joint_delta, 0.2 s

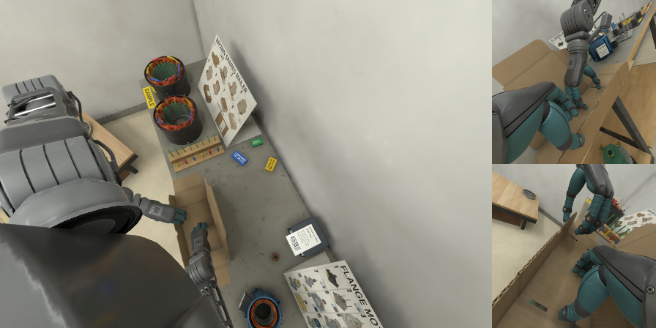R joints -8 8 -81 82 -23 -38 18, 60 165 17, 7 -2 -100, 29 96 0, 70, tips 15 4 125, 21 90 125, 4 89 125, -12 90 122. L joints -24 72 -79 102 -115 -44 138, 18 285 68, 17 -18 -97, -66 71 -25, 34, tips 14 -21 124, 20 -70 126, 4 -71 126, -12 -71 122. Torso joints 612. Base. Head 55 69. Camera 192 46 930, 21 30 -93, 82 -57 0

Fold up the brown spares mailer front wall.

R501501499490499505500501t499500500i502502500m500500500r500500500 L522495519513529541490481t499490499r500500500 B500500500
